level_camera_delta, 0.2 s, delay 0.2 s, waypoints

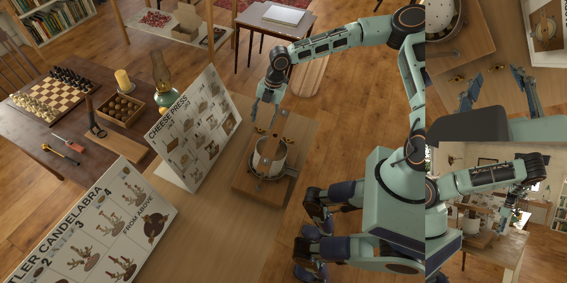R 187 762 666, -8 99 -12, -86 -1 50, 70. Base. Camera 833, -3 80 59, 100 3 0

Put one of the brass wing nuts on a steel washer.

R497529499500500500500 B500500500
